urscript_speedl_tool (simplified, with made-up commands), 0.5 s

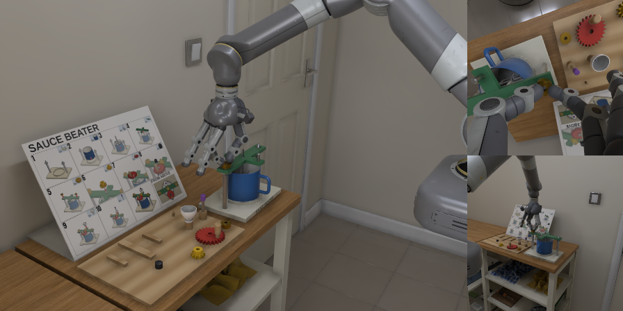R -10 494 1192, 0 100 0, -80 0 -60, 6, tips 0 -15 172, 30 101 174, 0 15 175, -30 107 171. Camera 669, 1 38 93, 100 -3 0

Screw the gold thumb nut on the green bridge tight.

speedl(in_tool([-0.003, -0.001, 0.000, 0.00, 0.01, 1.81]), a=5)
rq_move(255)
set_thumb([0.000, 0.000, 0.000])
set_index([0.000, -0.008, 0.002])
set_middle([0.000, 0.000, 0.000])
set_ring([0.000, -0.011, 0.007])
